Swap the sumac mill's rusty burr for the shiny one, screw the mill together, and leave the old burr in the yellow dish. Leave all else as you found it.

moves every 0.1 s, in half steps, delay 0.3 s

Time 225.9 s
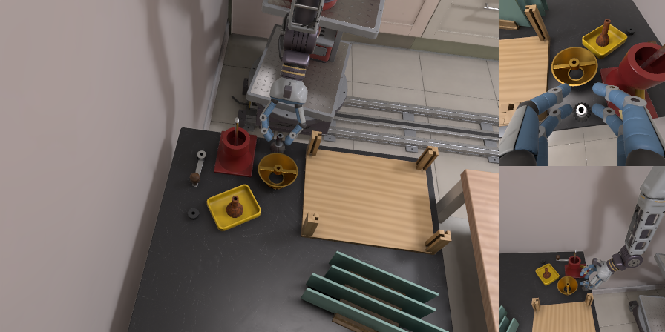C558 R527717405486574435402500522032t518476647i518524647m482524647r482477646e537576446

Rm500487499r500512500
Rm500481493r500519493
Rm500481493r500519493
Rm500482492r500518492
Rm500482491r500518491
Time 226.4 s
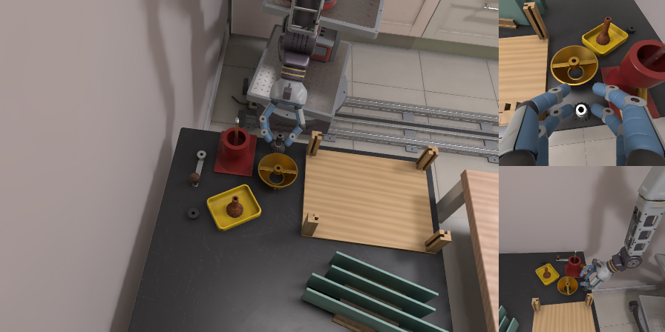C558 R527718405486574435402500522032t518476647i518524647m482519646r482481647e537576445

hold
hold
hold
hold
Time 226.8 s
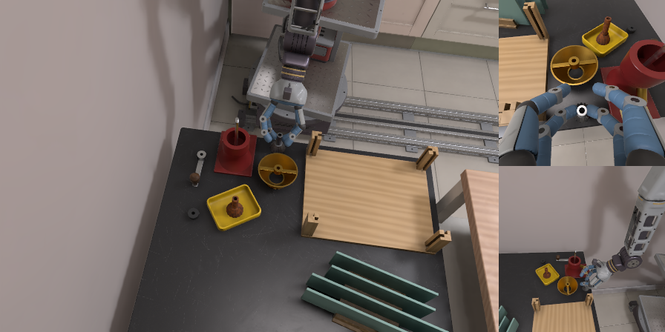C558 R527718405486574435402500522032t518476647i518524647m482513644r482487644e537577445

R500494500500500502500
R500488500
R498472500
R496458499500502500500
R490438497
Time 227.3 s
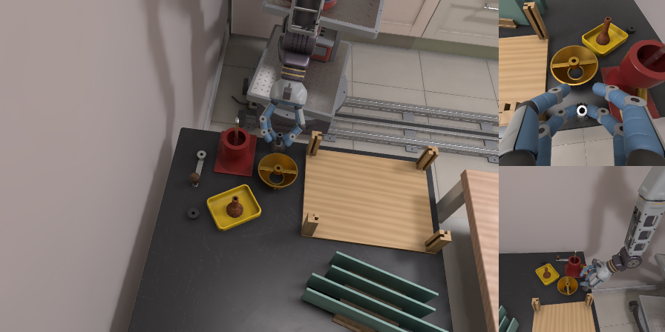C558 R527718405485574435402500522032t518476647i518524647m482513644r482487644e537576446

R483424494500504498500
R475412491500506498500
R468410488502508500500
R458408485500508500500
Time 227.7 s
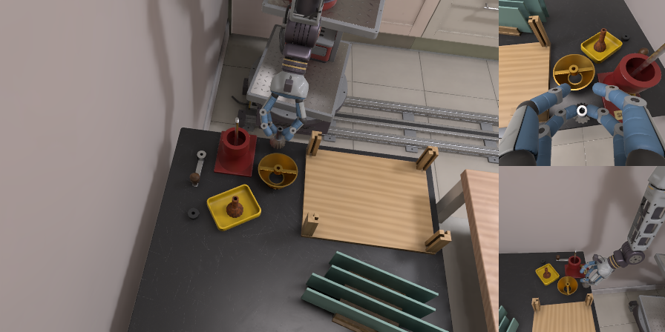C558 R526709404484574435403499523032t518476647i518524647m482513644r482487644e538568453

R451412482500510500500
R445418479500510500500
R443424477500510500500
R441440480500512500500
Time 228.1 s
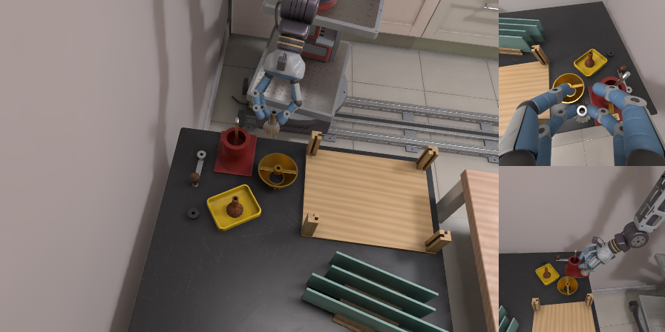C558 R519690402482574436404500528032t518476647i518524647m482513644r482487644e540554473

R445456481500510500500
R455476484500508500500
R466490486500506502500
R479502493500504502500
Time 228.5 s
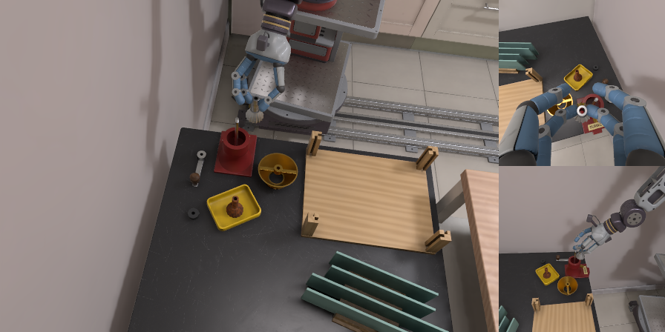C558 R506674398476574437406500535032t518476647i518524647m482513644r482487644e540548485

R490504497
hold
hold
R500500500
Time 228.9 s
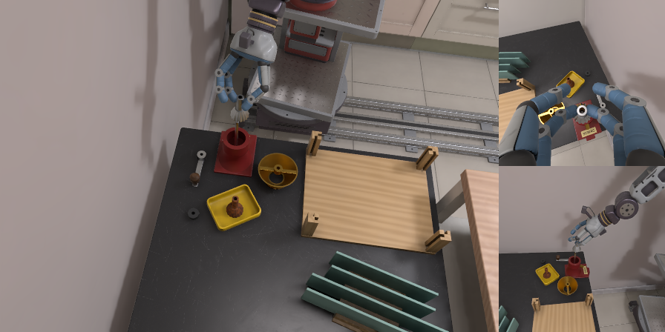C558 R498671395473574439408500540032t518476647i518524647m482513644r482487644e538549485

hold
hold
hold
hold
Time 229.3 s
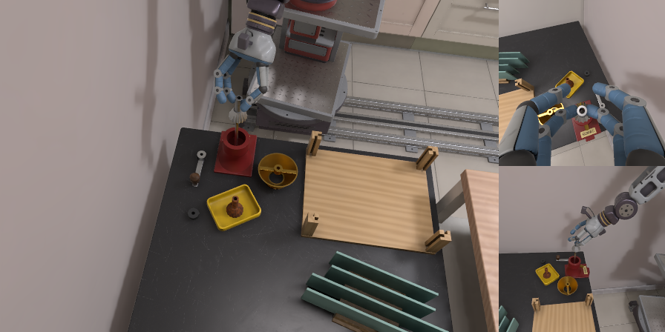C558 R498672395473574439408500540032t518476647i518524647m482513644r482487644e538549485

R500500500
R500504500
R500508500
R500510500
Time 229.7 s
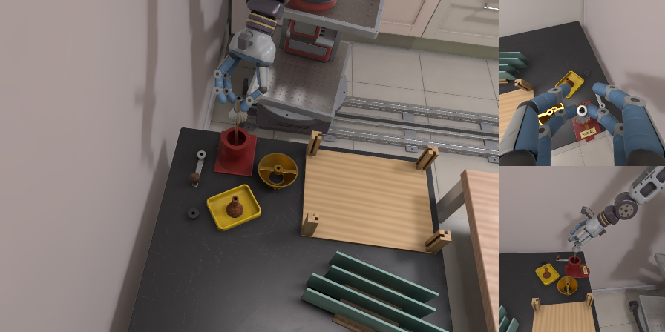C558 R498672395473574439408500540032t518476647i518524647m482513644r482487644e538549485

R500512500
R500512502
R500512502
R500498500
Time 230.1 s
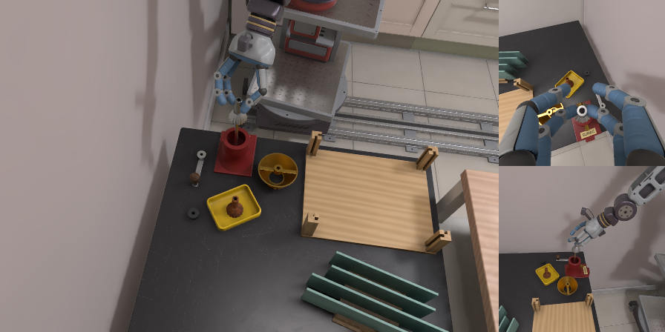C558 R498673395473574439408500540032t518476647i518524647m482513644r482487644e537549483

hold
hold
hold
hold
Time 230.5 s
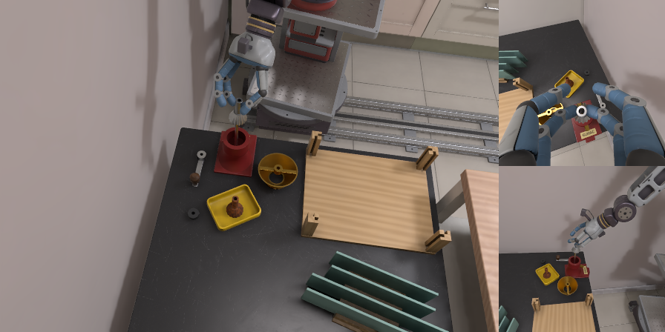C558 R498674395473574439408500540032t518476647i518524647m482512643r482487643e537550483

hold
hold
R498498498
hold
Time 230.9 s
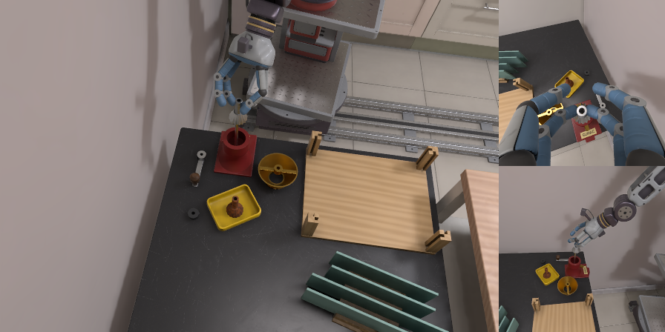C558 R498674395473574439408500540032t518476647i518524647m482512643r482487643e537550483

R498502498
R500506498
R500510500
R500508500
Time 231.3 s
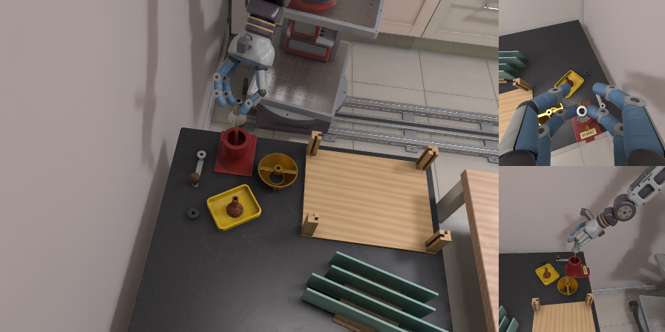C558 R498674395473574439408500540032t518476647i518524647m482512643r482487643e537550483

hold
hold
R500500500
R500514500
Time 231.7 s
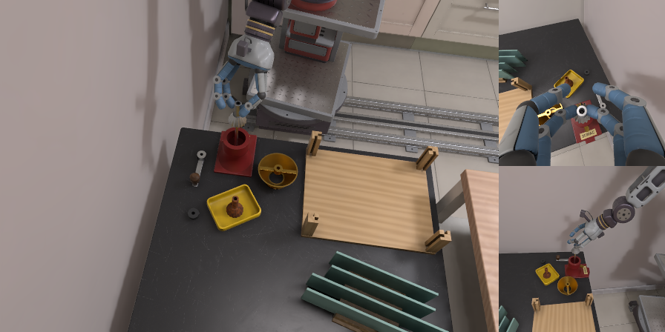C558 R498676394473574439408500540032t518476647i518524647m482512643r482487643e536551481

R500532502
R500552502
R500562500
R500568500
R500566500
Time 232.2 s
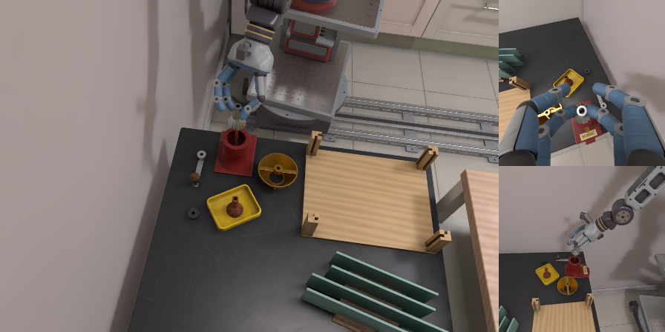C558 R498678394473574439408500540032t518476647i518524647m482512643r482487643e535552479

R500556500
R500544500
R500528500
R500518500
